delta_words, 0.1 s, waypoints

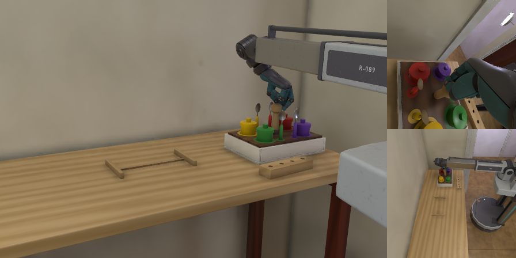R 299 309 1450, 0 100 1, 96 0 -28, 0, tips 32 55 109, 23 61 122, 6 65 122, -8 28 64, -17 31 56. Base. Camera 464, 0 26 97, 100 -2 0

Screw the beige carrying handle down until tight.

R left 6 up 1 near 1 ccw 5 open 23t495474512i501505501m501506501r500500501l500500501 B500500500
